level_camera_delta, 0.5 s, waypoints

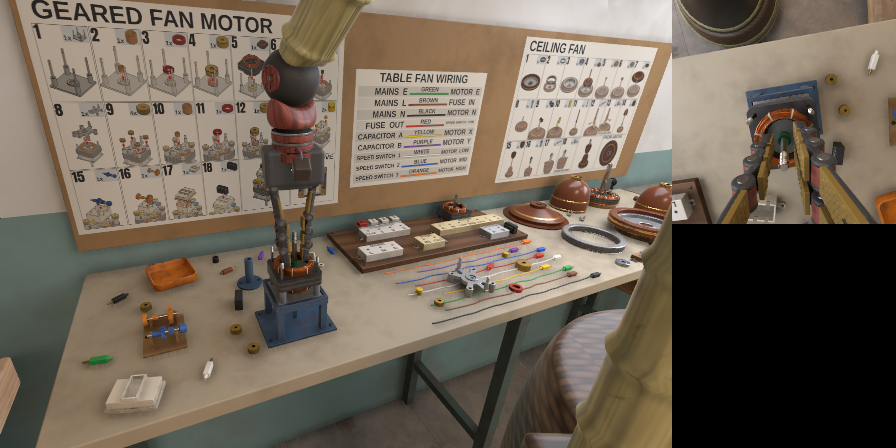R -60 304 568, 1 100 0, -95 1 -30, 21. Camera 459, 2 41 91, 100 -4 0

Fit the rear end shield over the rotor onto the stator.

R501434499500500500500
